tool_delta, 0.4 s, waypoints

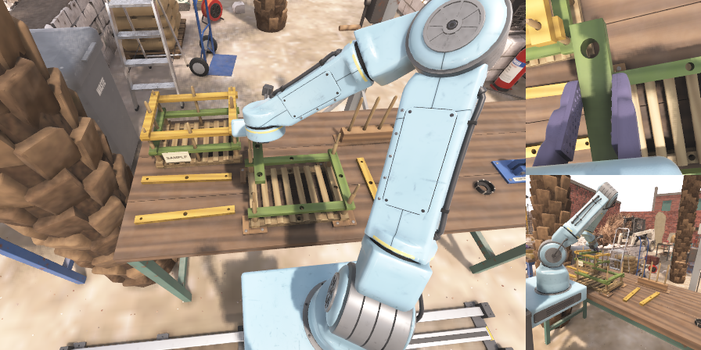R -6 515 529, -5 76 64, 100 0 8, 25. Base. Head -6 54. Camera 756, 0 81 58, 100 0 0

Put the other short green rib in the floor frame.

R465480497502499499492 B500500500
